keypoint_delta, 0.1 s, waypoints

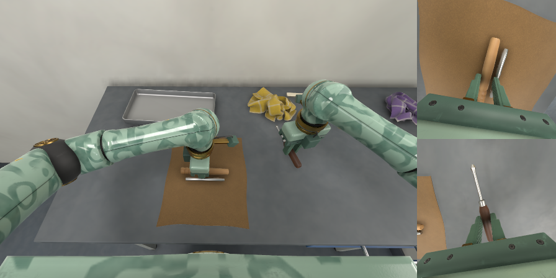R 254 495 306, 0 100 1, 97 0 23, 19. L -21 531 255, 0 100 0, -3 0 -100, 26. Base. Head 0 55. Camera 1418, 0 82 57, 100 0 0

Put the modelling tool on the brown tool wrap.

R488498484508500492492500503 L500496494501500501501500501 B500500500 E502499
